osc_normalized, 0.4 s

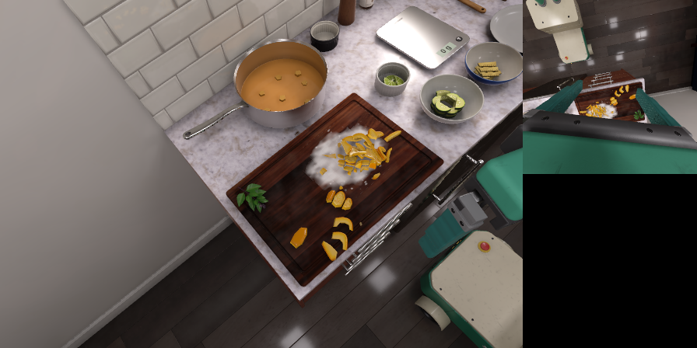R 222 413 367, -2 4 -100, 33 94 3, 128. Camera 262 646 784, 42 -16 -89, -62 -77 -15

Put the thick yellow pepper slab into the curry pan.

[0.044, 0.051, -0.027, 0.009, 0.016, -0.042, -0.37]
